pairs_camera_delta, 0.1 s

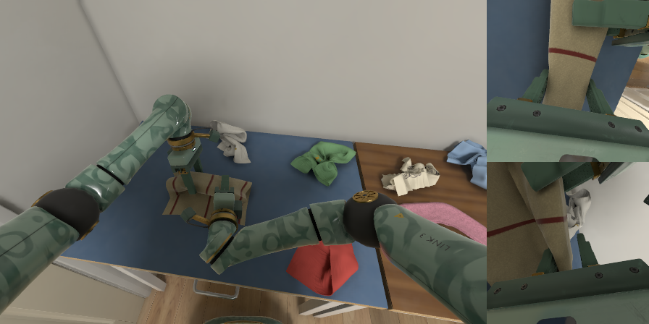R -52 64 634, -4 -57 82, 7 -82 -57, 32. L -136 57 641, 16 84 53, -15 55 -82, 61. Base. Head 0 52. Camera 1382, 0 -62 -79

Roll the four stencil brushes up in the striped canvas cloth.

R: position x=+1 y=+12 z=-16 | L: position x=+0 y=+0 z=+0 rotation rx=+0.0 ry=+0.0 rz=+0.0 grip=-3 | base forward=+0 left=+0 turn_left=+0.0
